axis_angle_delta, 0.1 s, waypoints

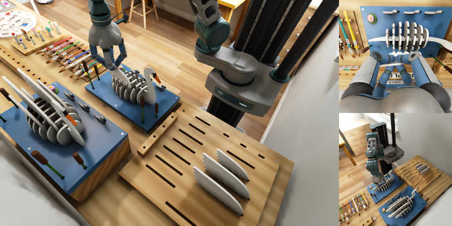R 452 -372 1029, 0 1 -100, 71 71 0, 8, tips 0 -13 156, 13 0 156, 0 14 156, -14 0 156. Base. Camera 802 110 1491, -52 -31 -80, -59 81 7

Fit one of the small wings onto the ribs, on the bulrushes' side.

position: 0.0 -0.7 -0.4; rotation: -0.36 -0.18 -0.92 0.9; gripper: 0.0; thumb: 0.0 1.2 -0.6; index: -1.8 0.0 -1.0; middle: 0.0 -1.8 -1.0; ring: 2.0 0.0 -1.1
